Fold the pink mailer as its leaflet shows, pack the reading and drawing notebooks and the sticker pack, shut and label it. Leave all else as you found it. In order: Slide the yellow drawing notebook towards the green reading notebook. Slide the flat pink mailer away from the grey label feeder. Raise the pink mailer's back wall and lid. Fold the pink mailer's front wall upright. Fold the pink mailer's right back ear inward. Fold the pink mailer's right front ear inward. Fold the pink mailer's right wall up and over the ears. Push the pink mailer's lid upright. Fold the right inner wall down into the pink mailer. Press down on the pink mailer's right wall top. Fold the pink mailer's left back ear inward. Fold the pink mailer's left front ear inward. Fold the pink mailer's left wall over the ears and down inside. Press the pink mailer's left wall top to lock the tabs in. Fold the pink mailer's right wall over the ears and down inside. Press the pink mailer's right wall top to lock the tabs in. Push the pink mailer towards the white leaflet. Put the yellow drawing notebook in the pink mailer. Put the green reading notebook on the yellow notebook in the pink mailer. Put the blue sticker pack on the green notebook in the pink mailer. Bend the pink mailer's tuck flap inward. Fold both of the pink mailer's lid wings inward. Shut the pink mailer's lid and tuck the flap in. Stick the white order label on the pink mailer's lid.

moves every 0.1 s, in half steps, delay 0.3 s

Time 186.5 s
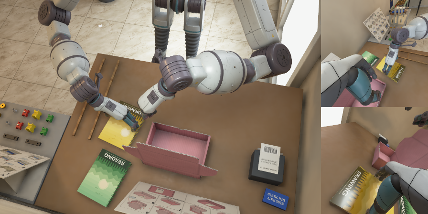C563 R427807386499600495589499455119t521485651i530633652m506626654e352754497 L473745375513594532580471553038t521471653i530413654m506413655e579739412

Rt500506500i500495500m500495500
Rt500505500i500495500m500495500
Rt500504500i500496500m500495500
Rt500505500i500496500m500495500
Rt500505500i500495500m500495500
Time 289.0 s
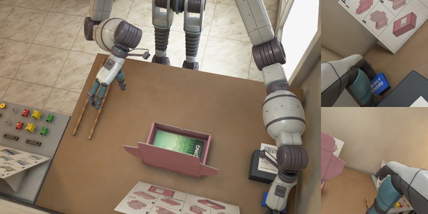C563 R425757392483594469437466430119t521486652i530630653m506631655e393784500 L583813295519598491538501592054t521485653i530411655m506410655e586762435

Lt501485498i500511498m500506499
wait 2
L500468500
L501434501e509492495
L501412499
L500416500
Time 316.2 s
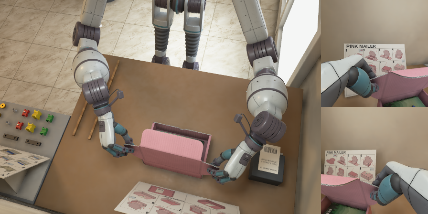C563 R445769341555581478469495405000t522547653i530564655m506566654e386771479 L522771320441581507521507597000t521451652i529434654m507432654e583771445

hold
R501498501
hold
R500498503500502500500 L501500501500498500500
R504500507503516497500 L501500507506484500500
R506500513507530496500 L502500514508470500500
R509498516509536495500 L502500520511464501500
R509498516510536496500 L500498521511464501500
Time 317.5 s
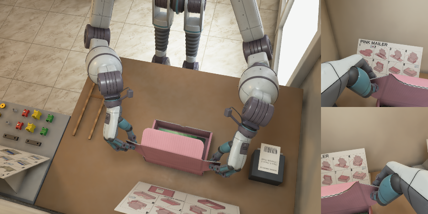C563 R447769345550580466438505421000t521547653i530563654m506567654e397777481 L523770325441580494486497599000t520451652i529434654m506431655e580777452

R522500509505536490500e511492479 L485502519511464506500
R522500509505538487500e503486473 L484502518510464508500
R522502507505538487500e496478469 L482502516511464509500
R524502505503536489500e495476464 L481504515511464509500
R522502504503536489500e514486468 L479504516510462508500
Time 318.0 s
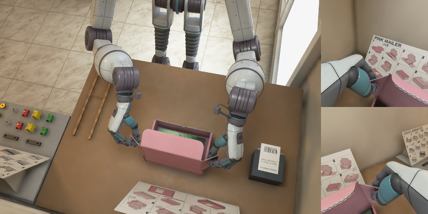C563 R449769348543578455416515447000t521547653i530563654m506567654e399776478 L522770329441579481454487588000t520451652i529434654m506432654e570783457

R524502502502536487500e542502478 L478504515508462509500
R525502501499536487500t505525490m500492497e559510484 L478504512507464510500e459508505
R525504504498538489500e563512489 L478506515505464512500m500508497e481504503
R527506505496538490500 L479508519504464513500e497504508
R531512513490536492500 L478514526498466513500e499510523
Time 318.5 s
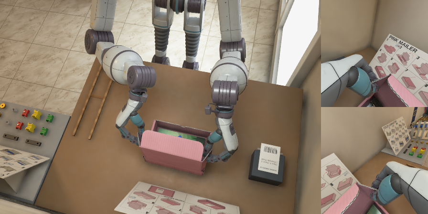C563 R454769350533576444406525478000t521546653i530563654m506566653e402773471 L519770332444576466428476566000t521451653i529433654m506432653e556788460

R533518518485532495500 L479520533492468512500e507514540
R533528527480524499500 L483530540487476512500e523520560
R530538532477516502500e534542555 L488540543481486512500e525524583
R525548537474506502500 L494550544480496513500e522528602
R520554533476498503500t503525491i498484493 L497556541478504512500
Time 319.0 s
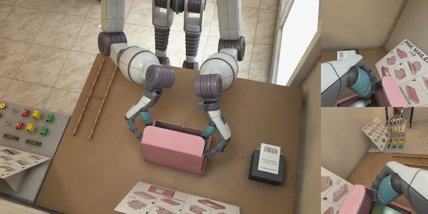C563 R459771353516568429405530507000t521546653i530564654m506567654e416777471 L516771338453569445413472540000t521451653i529433654m505430654e555790465

R513558529477490505500 L500562533478510509500
R509558522481486506500 L500560524481514506500
R507540510490488504500 L497544511488512505500
R507520499497492500500 L493522501
hold
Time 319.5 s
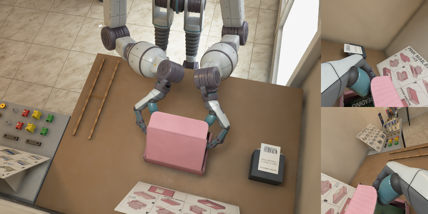C563 R462781363510550414403526504000t520546653i528564654m506568655e417786488 L519781349450551430413476544000t521451653i529433654m505431655e562795491

R505510493
hold
Rt504519494i501487495m501493497
Rt501507498i500496498m500497499
R506508495t500499500i499500500m500501500
R506508495i499501500
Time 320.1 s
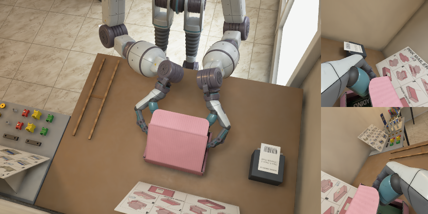C563 R462783364511546412403523501000t519546653i528564654m506568655e413788493 L519784350448547428415478547000t521451653i529433654m505430655e565796499

R504506499m500501500
R495492521t500500499i500499500m500501500e484500512
R487478545t500498500i500501499m500503500e473502524
R482468560503494500500t501493500i500507499m500508500e463504534
R481466569504490502500t502489500i501516500m500510499e454502539
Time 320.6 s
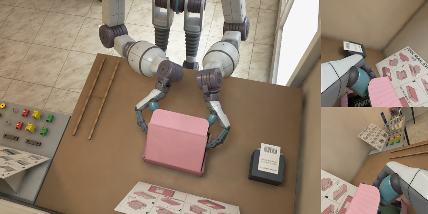C563 R463783365512547413403524500005t519543653i528568655m506570655e413788493 L519784349448547429415477548000t520451653i529433654m505430655e565796499

R483466573507480505500t503488499i501515500m500511499e437496544 Li500512495
R483466570511470506500t503488499i501512500m500510499e423486540
R487470560514464509500t501490500i501509500m500510500e421480532
R491472546514464509500t500492500i501510500m500510500e426474519
R494474529515464508500t499494500i501510500m500510500e430470504
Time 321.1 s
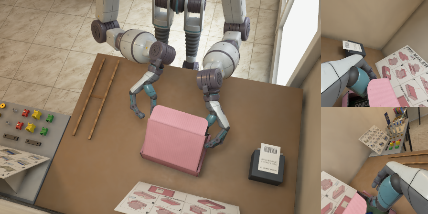C563 R459775382521551417403523490031t521530653i529582655m506581654e403789502 L518784349447547430416477549000t520452653i530435654m505430655e565796499

R494472514515464508500t500497500e435466491
R494472500514464509500t500499500i500503500e440462479
R496472490514464509500t500501500e445460472
R498472483514464506500e449458465
R498472477514464506500
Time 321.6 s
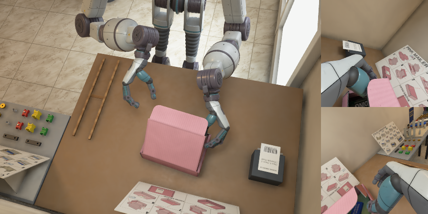C563 R457768392540563434409518462056t521519653i530595655m506596654e384782505 L518784349447547430416477549000t520452653i530435654m505430655e565795499

R498472472514464509500
R497472467514464509500
R499472466512464508500 Lt506475490
R500474467514464506500e470448452
R500472467514466506500e473446449
